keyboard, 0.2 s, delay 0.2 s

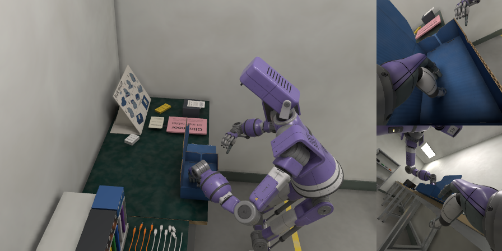R 288 1314 1621, -41 52 -75, -24 -86 -46, 70, tips 15 4 124, 21 89 125, 4 89 125, -12 90 122. L 97 1268 1277, 0 100 0, 20 0 -98, 34, tips 15 -22 125, 21 -71 126, 4 -71 125, -13 -71 122. Base. Camera 2065, 2 58 82, 100 -4 0

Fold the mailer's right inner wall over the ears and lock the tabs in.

R> a1 f7 s1
